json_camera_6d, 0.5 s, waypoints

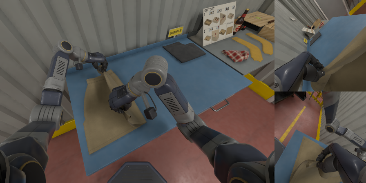R -59 75 485, 2 49 87, -99 13 -5, 0, tips 12 38 125, 21 51 125, 8 55 126, -13 49 122, -28 49 109. L -203 -132 720, 11 48 87, -87 46 -15, 0, tips 16 -37 125, 22 -51 126, 5 -51 126, -12 -47 122, -28 -49 109. Base. Head 0 53. Camera 1448, 0 -61 -80
{"right": {"position": [-0.059, 0.075, 0.485], "rotation": [0.137, 0.865, -0.484, -0.990, 0.129, -0.050], "gripper": 0.000, "thumb": [0.012, 0.038, 0.125], "index": [0.021, 0.051, 0.125], "middle": [0.008, 0.055, 0.126], "ring": [-0.013, 0.049, 0.122], "little": [-0.028, 0.049, 0.109]}, "left": {"position": [-0.203, -0.132, 0.720], "rotation": [0.475, 0.746, -0.467, -0.873, 0.464, -0.147], "gripper": 0.000, "thumb": [0.016, -0.037, 0.125], "index": [0.022, -0.051, 0.126], "middle": [0.005, -0.051, 0.126], "ring": [-0.012, -0.047, 0.122], "little": [-0.028, -0.049, 0.109]}, "base": [0.000, 0.000, 0.000], "head": [0.001, 0.919]}

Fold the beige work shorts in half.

{"right": {"position": [-0.057, 0.074, 0.485], "rotation": [0.136, 0.864, -0.485, -0.991, 0.126, -0.052], "gripper": 0.000, "thumb": [0.021, 0.082, 0.100], "index": [0.019, 0.029, 0.114], "middle": [0.005, 0.040, 0.119], "ring": [-0.013, 0.047, 0.122], "little": [-0.028, 0.049, 0.109]}, "left": {"position": [-0.201, -0.133, 0.721], "rotation": [0.474, 0.747, -0.466, -0.874, 0.462, -0.149], "gripper": 0.000, "thumb": [0.021, -0.080, 0.100], "index": [0.018, -0.025, 0.113], "middle": [0.005, -0.037, 0.119], "ring": [-0.012, -0.047, 0.122], "little": [-0.028, -0.050, 0.109]}, "base": [-0.011, 0.026, -0.021], "head": [0.002, 0.917]}
